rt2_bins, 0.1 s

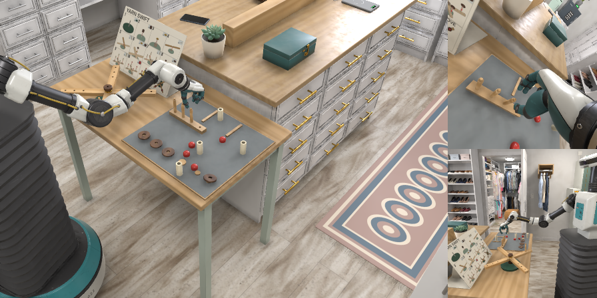R 582 -516 931, 0 0 -100, 97 -24 0, 32, tips 15 24 124, 24 70 126, 6 71 125, -10 40 66, -22 39 59. Base. Camera -706 -1302 2088, 65 32 -69, 46 -89 2

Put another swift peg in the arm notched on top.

0 127 128 119 128 128 128 187 128 132 128 128 123 128 128 124 128 128 128 128 128 128 128 128 128 128
